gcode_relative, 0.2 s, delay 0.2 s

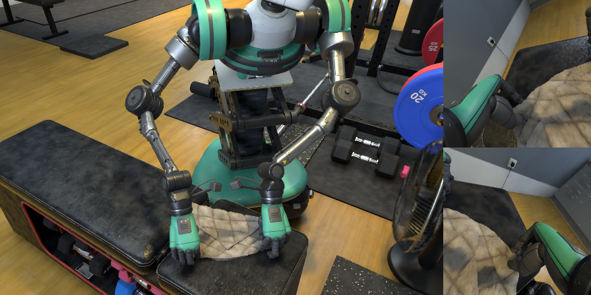R 606 -340 475, -1 7 -100, 100 -5 -1, 13, tips 15 17 125, 21 43 123, 4 47 125, -12 47 122, -28 49 109. L 618 -141 476, -2 -7 -100, -100 6 2, 27, tips 14 -14 124, 21 -47 125, 4 -65 126, -13 -47 122, -28 -49 109. Camera 1169 -402 1268, -78 19 -59, 23 97 1

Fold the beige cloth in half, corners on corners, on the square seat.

T1 G91 G1 X0.6 Y0.2 Z0.1 A0.0 B0.0 C0.0 S0.0
T1 M100 (thumb) 0.1 1.0 -0.2
T1 M100 (middle) 0.2 -1.5 0.0
T2 G91 G1 X0.1 Y0.2 Z0.0 A-0.3 B0.2 C0.3 S22.1
T2 M100 (middle) 0.0 2.1 -0.8
